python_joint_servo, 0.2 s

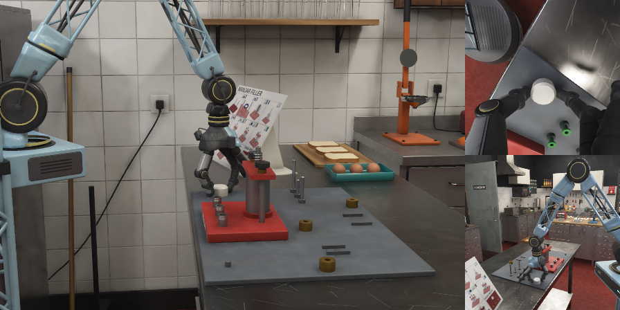R joints 24 28 0 126 0 26 -24, 532 -213 36, 0 0 -100, 100 -1 0, 44, tips 0 -33 176, 30 124 157, 0 34 178, -30 124 157. Torso joints 528. Base. Camera -505 -1506 465, 63 75 -20, 77 -64 0
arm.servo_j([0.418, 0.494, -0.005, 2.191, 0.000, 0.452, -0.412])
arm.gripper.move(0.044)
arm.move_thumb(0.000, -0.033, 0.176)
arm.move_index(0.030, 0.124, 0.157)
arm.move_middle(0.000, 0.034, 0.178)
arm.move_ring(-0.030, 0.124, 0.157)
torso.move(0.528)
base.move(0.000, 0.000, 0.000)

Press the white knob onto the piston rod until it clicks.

arm.servo_j([0.418, 0.494, -0.005, 2.191, 0.001, 0.451, -0.412])
arm.gripper.move(0.026)
arm.move_thumb(0.000, -0.004, 0.165)
arm.move_index(0.030, 0.117, 0.163)
arm.move_middle(0.000, -0.012, 0.158)
arm.move_ring(-0.030, 0.117, 0.163)
